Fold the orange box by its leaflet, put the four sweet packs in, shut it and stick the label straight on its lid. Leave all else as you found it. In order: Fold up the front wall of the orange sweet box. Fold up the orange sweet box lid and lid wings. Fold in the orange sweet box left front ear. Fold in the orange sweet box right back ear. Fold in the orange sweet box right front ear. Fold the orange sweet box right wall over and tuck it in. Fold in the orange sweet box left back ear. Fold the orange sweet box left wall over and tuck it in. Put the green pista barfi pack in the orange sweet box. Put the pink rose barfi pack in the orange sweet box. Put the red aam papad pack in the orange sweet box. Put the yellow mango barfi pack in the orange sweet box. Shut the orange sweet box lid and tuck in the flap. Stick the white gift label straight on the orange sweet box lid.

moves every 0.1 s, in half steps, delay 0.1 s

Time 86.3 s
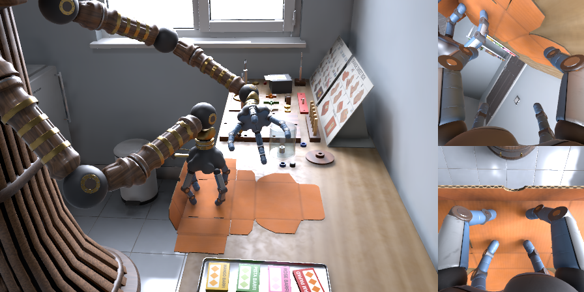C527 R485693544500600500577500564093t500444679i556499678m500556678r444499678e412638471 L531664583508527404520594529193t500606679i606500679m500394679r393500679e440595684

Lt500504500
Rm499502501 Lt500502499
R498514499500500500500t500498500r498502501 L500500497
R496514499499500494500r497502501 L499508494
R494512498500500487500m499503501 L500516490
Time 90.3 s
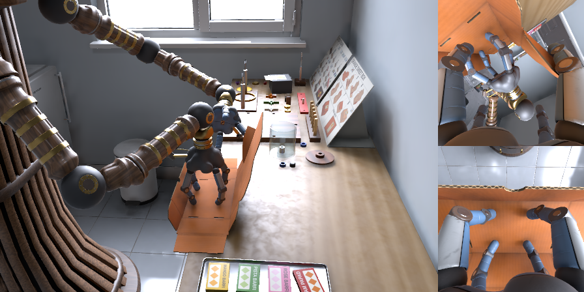C527 R485693544503600500577498564094t500443679i558501679m500557679r443500679e411638470 L495660573492524403599512495195t500609680i610500679m500390679r390500679e416611694

L469514505496508475500
L481512498499506477500
L490510490501506478500
Ri502498501r500502500 L494512488503506480500
L493510490503506480500t500499501
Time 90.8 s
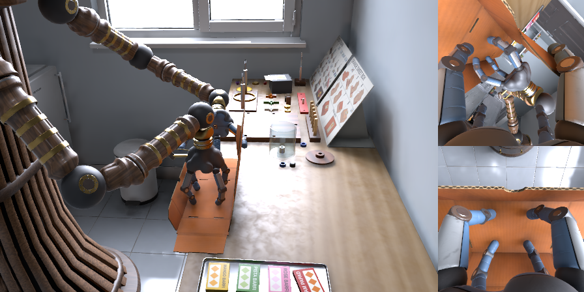C527 R485693545503600500577498564095t500443679i557501679m500557679r442500679e411638470 L490664573492524403599489489195t500609679i610500679m500390679r390500679e411616693

L489508492503506480500
L486508495502506481500
Ri502497502 L487508498502506484500t500499500
L488508496503506482500
Rr501502501 L491512496505508476500
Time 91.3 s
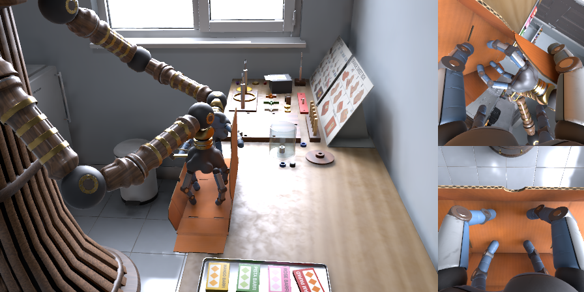C527 R485693545502600500577498564095t500443679i557501679m500557679r442500679e411638470 L487667572492527404595472484195t500609679i610500679m500390679r390500679e409618693

L494514495506508472500
Ri502497501 L499512494506508475500
L504510495504508481500
L506510495503506482500
Rr502502501 L506510495503506482500m502501500
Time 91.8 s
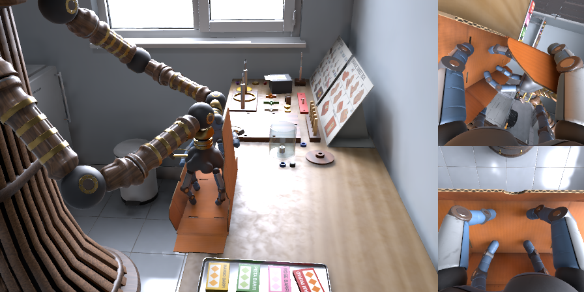C527 R485693545502600500577498563095t500443679i557501679m500557679r442500679e411638470 L487671572491532406585453476195t500609679i610500679m499389679r390500679e409619692

L508506496t500500501
Ri501496501 L510504497501500496500t500501500m502501500
Rr502502500 L505512496
L500518497
L497514498t500499500
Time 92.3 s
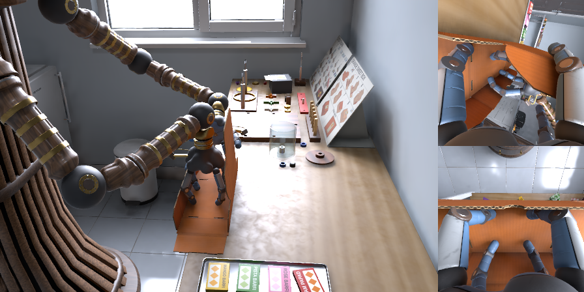C527 R485693545502600500577498563095t500443679i557501679m500557679r442500679e412638470 L490674571492534406581447474195t500610679i607502680m500390679r390500679e410620690

hold
Rt500500501r503502500 Li506496498
Li507495498
Li508494497
Rr502501499 Li509494497
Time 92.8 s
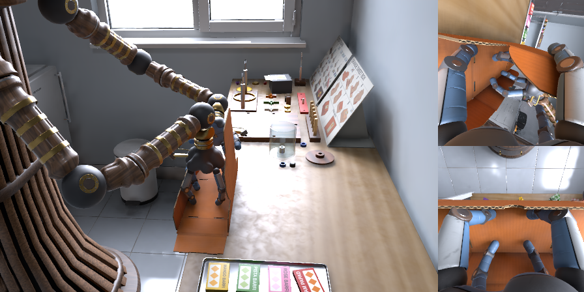C527 R485693545501600500577499563094t500443679i557501679m500557679r443501679e412638471 L489674572493534406581447474195t500609679i605503681m500390679r390500679e410620690

R496510495i501495501r502501499 Li510493496
R494494481500498500500 Li511493496
R494474461t500501500i500497501r501499500 Li512493495
R492458437506500499500i498500500m500499500r500499500 Li514492495
R489458417511500498500i498503499r499499500 Li515492494
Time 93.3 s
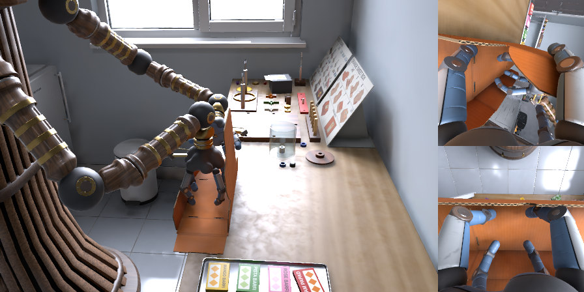C527 R484690539501600501577499564094t500444679i558497680m500557679r445501678e411638468 L490674572493534406580446474195t500609679i604502681m500390679r390500679e410620691

R489470407515500496500e442514444 Li516492494
R490480403518500496500i499502499m500499500r500499500e432516447 Lt500501500i516492493m500501501
R490486403519500494500i499501500m500499500e426518455 Li516492493
R491488398519502494500e426516462 Li517492493
R489494397521502495500e431514469 Li518492492
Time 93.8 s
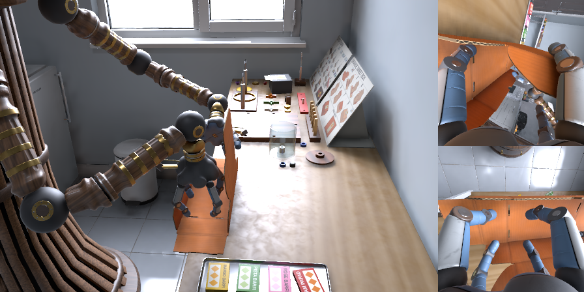C527 R482683514506598517577484562092t500445679i555500679m500556679r445500678e392643454 L489674572493534406580446474195t500611679i606501680m501390679r390500679e410620690

R491498398521500498500 Lt500499500m499501500
R495504399520500500500 Li519491491
R507508400518500499500 Li519491491
R532510417516500499500 Li520491491
R560512440512500501500 Li520491491
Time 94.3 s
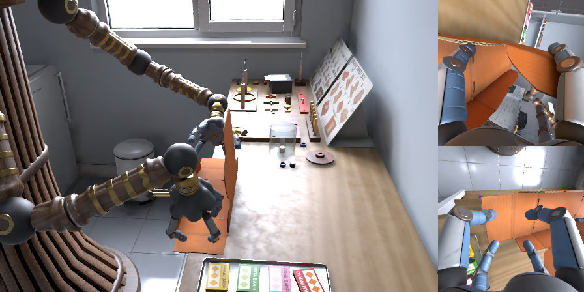C527 R483683485508592538576470557092t500445679i555500679m500556679r445500678e377644446 L489674571493534406580446474195t500610679i607501680m500391679r390500679e410620690

R574514478506500502500 Li521491490
R573514512502500501500e572462486 L498508499
R547516535 Li521492490
R517516540 Li522492489
R502510531 Li523492489m501500500
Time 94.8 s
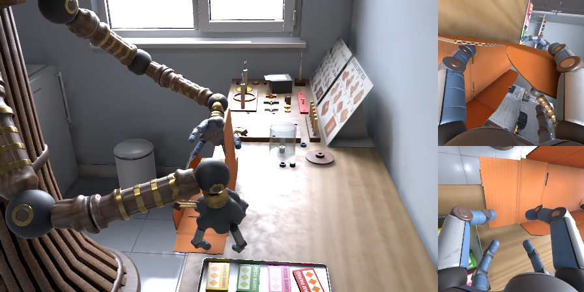C527 R498688487506591541576469557091t500445679i555500679m500556679r445500678e391637443 L490674571493534406580446474195t500610679i607500680m500391679r390500679e410620690

hold
Li523492488
Li524492488
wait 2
Li525492488
R500500500
hold
Li525492488
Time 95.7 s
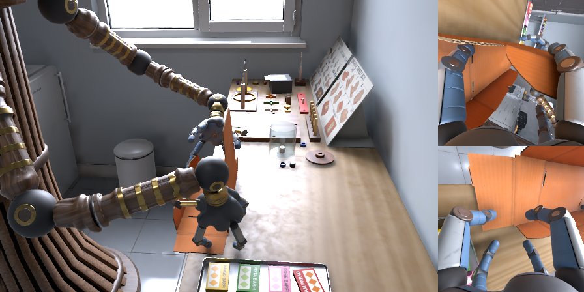C527 R498688489507591540576469557091t500445679i555500679m500556679r445500678e391638444 L489674571493534406580446474195t500610679i608500679m500390679r390500679e410620690

hold
Li526492488m500500501
R491500498 Li526492487
R474500498500502500500 Li527492486m499501501
R461498499498504499500 Li527492484
R458498503499504494500 Lt500499501i531493480
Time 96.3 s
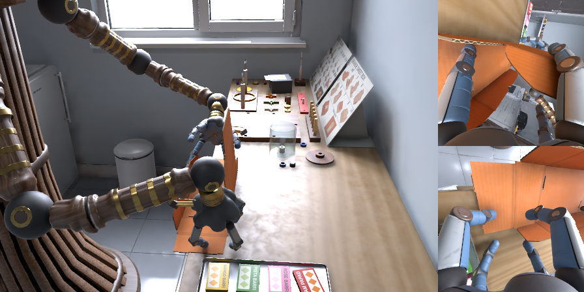C527 R495688489508591540577469556091t500445679i555500679m500556679r445500678e389639445 L489673571493534406580446474195t500610679i607500683m500389679r390500679e410620691

R459498512500504493500 Li533493479m500502500
R461498519499504492500 Li533493477
R465496524499504492500e455526527 Li531493477
R469498529499502494500m501499500e467520525 Li524493481
R473500533 L502510501501500506500i522492485
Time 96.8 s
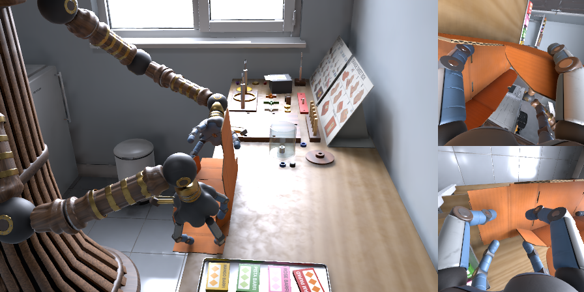C527 R484688494517591539577463552091t500445679i555500679m499555679r445500678e372649454 L489674571492533406580445474195t500609679i610500676m499391679r390500679e410620690

R480500537500498503500m502499500 L500510503t500500499m501501500
R486500539500496507500 Lt500501499i521492490
R492502541501496508500 Li522492492m501500500
R500502540502496507500m502501501
R507502540501496506500 Li522492492m501499500
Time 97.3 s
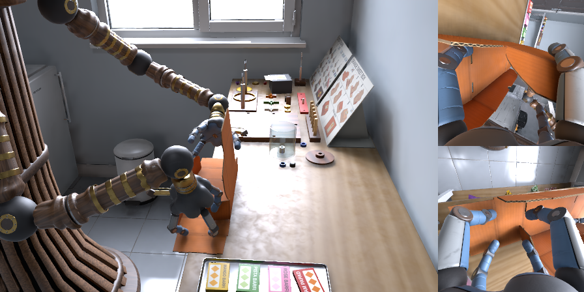C527 R481688503512591540577466554089t500445679i555500679m500554678r445500678e372650457 L489674571492534406580446474195t500610679i609500675m500391679r390500679e410620690

R508500519499498504500m501502501 Li523492491
R499496477 Li523492491m501500500
R491490446
R486488435
R482486434499504504500m499501499e486492475
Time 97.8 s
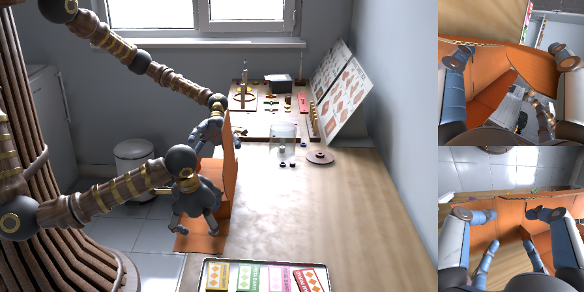C527 R480686498510591540577468555091t500445679i555500679m501555680r445500678e374649454 L489674571492534406580446474195t500610679i608500679m501390679r390500679e410620690

R474482438497510508500m499500499e485494476 Li525492488
R464482448491514508500e481500488
R455486459487518510500e476496482
R449494475483522512500e472488467 Li526492486
R441510496480522513500e469486462 Lt500500501
